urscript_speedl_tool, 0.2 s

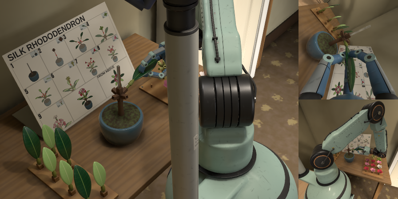R -18 830 1066, -80 17 -57, -56 -54 63, 0, tips 0 -6 145, 9 6 145, -5 3 146. Base. Camera 1016, 0 66 75, 100 0 0

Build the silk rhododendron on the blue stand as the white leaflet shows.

speedl(in_tool([0.000, -0.022, 0.036, -0.18, 0.06, 0.08]), a=5)
rq_move(208)
set_thumb([0.000, 0.000, 0.000])
set_index([0.000, 0.000, 0.000])
set_middle([0.000, 0.000, 0.000])
set_base([0.000, 0.000, 0.00])
